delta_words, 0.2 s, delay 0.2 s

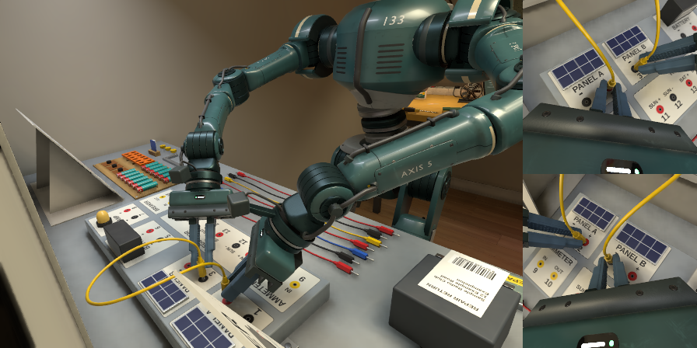R -125 331 417, -2 78 -63, -100 -2 1, 12. L -69 334 356, -66 75 3, 6 1 100, 12. Base. Camera 397, -3 39 92, 100 7 0

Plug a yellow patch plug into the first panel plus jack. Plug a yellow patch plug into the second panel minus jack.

R down 6 tipaway 0 close 12 L down 7 tipaway 0 close 12 B500500500
